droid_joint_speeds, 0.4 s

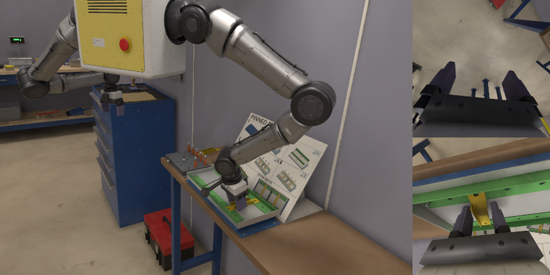R joints 11 65 -98 116 -13 -61 -49, 112 -352 50, 26 -15 -95, 50 86 0, 38. L joints -27 45 7 126 43 -94 20, 265 410 210, 0 0 -100, 0 -100 0, 94. Torso joints 633. Base. Camera -724 -710 625, 81 48 -35, 52 -85 3

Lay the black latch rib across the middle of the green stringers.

[0.02, 0.09, 0.02, 0.20, 0.05, -0.10, -0.05, 0.60, 0.00, 0.00, 0.00, 0.00, 0.00, 0.00, 0.00, 0.00, 0.000, 0.000, 0.000, 0.000]
